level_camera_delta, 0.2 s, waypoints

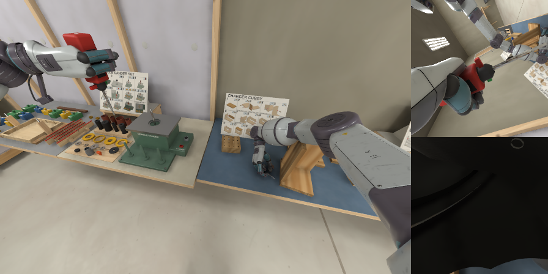R 360 670 451, 47 65 -60, -77 -2 -63, 7, tips 24 38 133, 26 78 136, 9 54 93. L -260 90 455, 56 2 83, -82 11 56, 0, tips 13 -57 141, 27 -38 131, 8 -44 97. Base. Head -11 41. Camera 1442, 0 65 76, 100 0 0

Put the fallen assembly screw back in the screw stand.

R500501500500500499493t500505500i501494500m500500500 L500500500499500500500t504482492i499503497m500505495 B500500500
